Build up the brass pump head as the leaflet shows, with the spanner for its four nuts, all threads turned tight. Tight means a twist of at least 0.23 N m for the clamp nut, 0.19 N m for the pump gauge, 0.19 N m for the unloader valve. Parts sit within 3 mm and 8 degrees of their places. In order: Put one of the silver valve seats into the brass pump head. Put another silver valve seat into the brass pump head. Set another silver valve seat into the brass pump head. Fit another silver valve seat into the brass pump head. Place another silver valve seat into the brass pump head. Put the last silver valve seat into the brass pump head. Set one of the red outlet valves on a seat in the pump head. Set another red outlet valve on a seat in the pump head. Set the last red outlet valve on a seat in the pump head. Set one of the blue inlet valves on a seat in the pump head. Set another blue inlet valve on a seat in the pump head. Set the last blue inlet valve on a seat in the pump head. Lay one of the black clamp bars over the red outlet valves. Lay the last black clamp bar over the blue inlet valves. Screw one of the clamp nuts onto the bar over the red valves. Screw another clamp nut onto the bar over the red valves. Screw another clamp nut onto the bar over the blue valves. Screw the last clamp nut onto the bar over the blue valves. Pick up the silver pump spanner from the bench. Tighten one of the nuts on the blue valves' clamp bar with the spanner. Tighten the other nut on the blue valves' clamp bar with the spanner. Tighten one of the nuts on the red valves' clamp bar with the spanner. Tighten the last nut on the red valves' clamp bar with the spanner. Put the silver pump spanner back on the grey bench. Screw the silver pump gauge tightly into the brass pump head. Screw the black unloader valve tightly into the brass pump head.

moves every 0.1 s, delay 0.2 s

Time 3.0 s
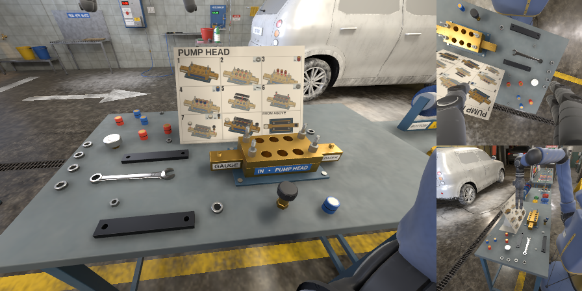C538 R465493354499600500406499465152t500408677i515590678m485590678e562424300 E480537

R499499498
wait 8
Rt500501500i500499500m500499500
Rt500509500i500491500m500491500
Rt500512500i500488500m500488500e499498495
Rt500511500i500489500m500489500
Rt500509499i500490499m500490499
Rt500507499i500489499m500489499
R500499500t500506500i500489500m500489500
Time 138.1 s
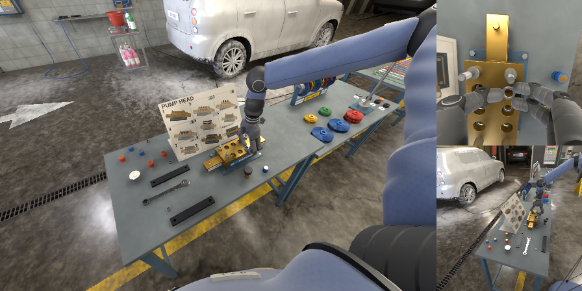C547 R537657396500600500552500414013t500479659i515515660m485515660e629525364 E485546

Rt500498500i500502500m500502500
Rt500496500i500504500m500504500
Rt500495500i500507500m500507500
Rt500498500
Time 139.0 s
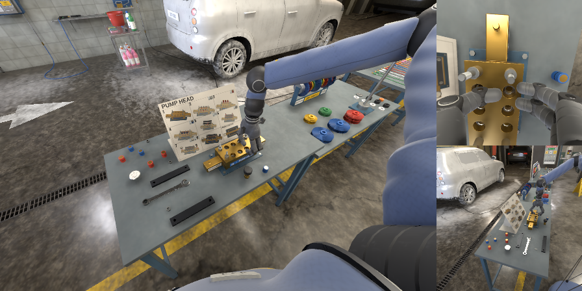C547 R537657396500600500552500414024t500476659i515523661m485522660e629525364 E485546

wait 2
R499494499
R499488499
R499481499
R500478499
R500481498
R499487498
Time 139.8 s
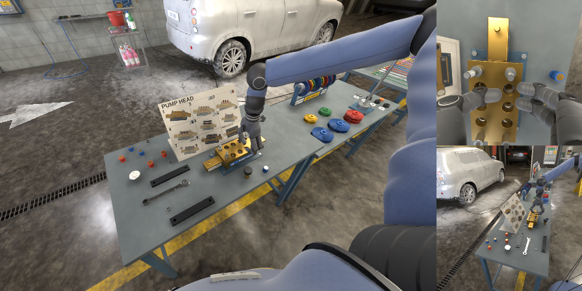C547 R537653396500600500552500414024t500476659i515523661m485522660e629523363 E485546

R499493499
hold
hold
hold
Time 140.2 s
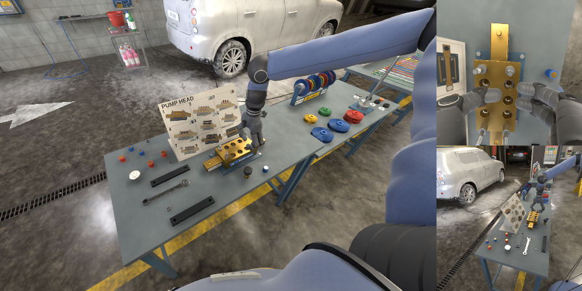C547 R537648396500600500552500414024t500476659i515523661m485522660e630521362 E485546

Rt500498503i500503502m500503502
Rt500487512i500517513m500517513
R499498499t500463520i500542520m500542520
Rt500445517i500555516m500556516
Rt500447506i500550505m500550505
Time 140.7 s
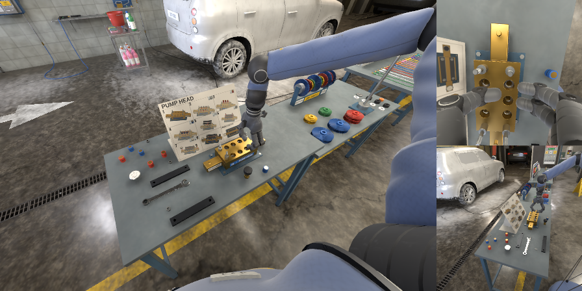C547 R537648396500600500552500414032t500472663i515527664m485527664e630521362 E485546

Rt500469499
Rt500485496i500514497m500514497
hold
Rt500496498
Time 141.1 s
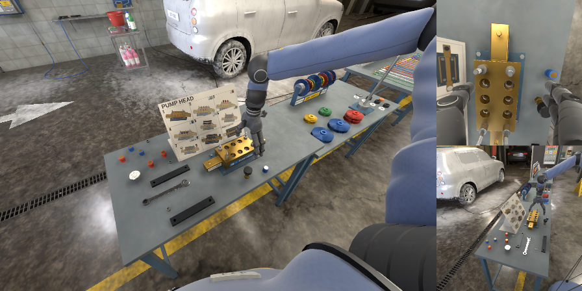C547 R537648396500600500552500414149t500414678i515585680m485585679e630521362 E485546

R499495498t500498500
R499488498t500499500e502494497
R496477498e501489496
R493468498e499485496
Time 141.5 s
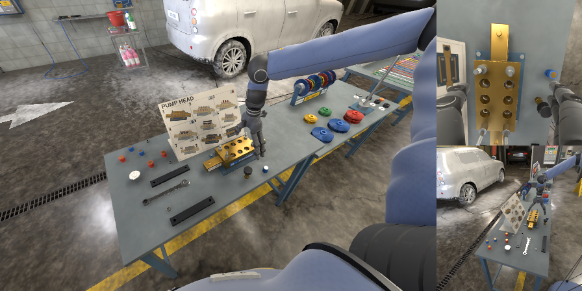C547 R537647396500600500552500414152t500408676i515590678m485591678e630520362 E485546

R485461498e494481498
R476457496e487478501
R466458495t500508500i500492500m500492500e477477506
R457463494t500512500i500488500m500488500e468479511
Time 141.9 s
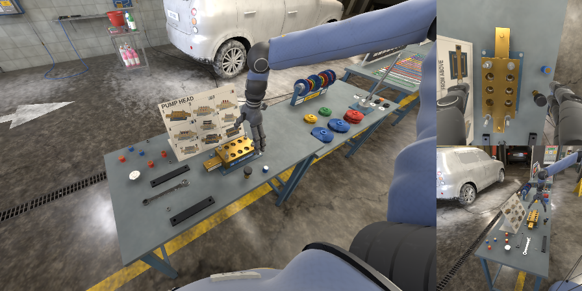C547 R534636395500600500552500414152t500408677i515590678m485591678e629514360 E485546

R451471493t500511500i500489500m500489500e463482514
R448478492t500509499i500490499m500490499e459485515
R447483492t500507500i500489500m500489500e458487515
R445487492t500506500i500489500m500489500e455491516
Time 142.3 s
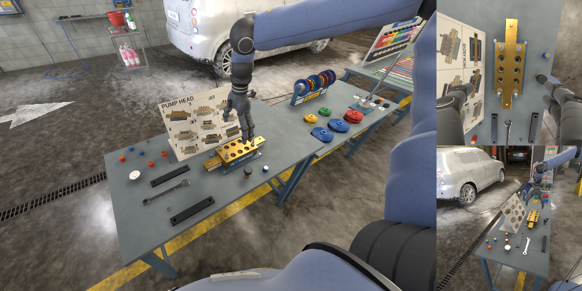C547 R517621393500600500552500414138t500419677i515579679m485579678e617504364 E485546

R445491491t500506500i500489500m500488500e453495516
R444494491t500507500i500489500m500489500e453497515
R444497491t500507500i500489500m500489500e452498513
R444498491t500508500i500489500m500488500e451500512
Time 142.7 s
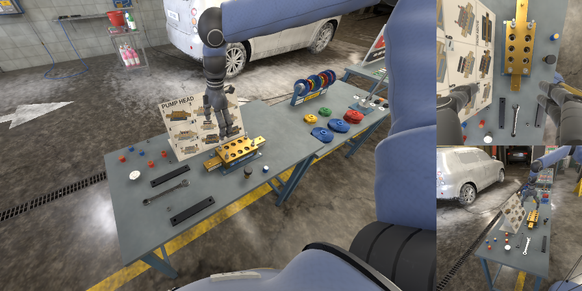C547 R495615390501600500552500414117t500427677i515567678m485567678e597499371 E485546

R444500491t500508500i500488500m500488500e451501510
R444502491500500501500t500509500i500488500m500488500e450504509
R444504492t500509500i500488500m500488500e450506508
R445505492t500509500i500488500m500488500e449509507
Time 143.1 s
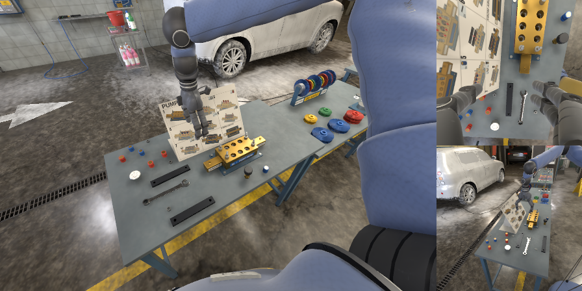C547 R473615387501600500552500414095t500436677i515553678m485553678e575497375 E485546

R445507492t500509500i500488500m500488500e449509505
R445511491t500509500i500488500m500488500e448511503
R446514491t500511500i500495500m500495500e449514502
R447517491t500512500i500494500m500495500e449517501
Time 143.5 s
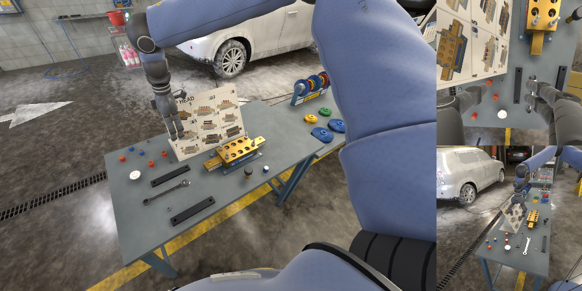C547 R450618384501600499552499414070t500447677i515539678m485539678e553499378 E485546

R450522492t500512500m500496500e451520500
R453528493t500513500e453523499
R459535493t500503499i500496499m500497499
R466540494t500507498i500493498m500494498
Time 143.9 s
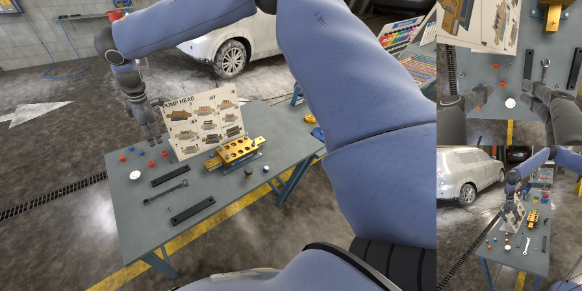C547 R428625381501600499552499414049t500460677i515531678m485532678e531505378 E485546

R475542495t500502500i500499500m500499500
R485540497t500507499i500497500m500497500
R492532498t500501501i500503501m500503501
R497522499
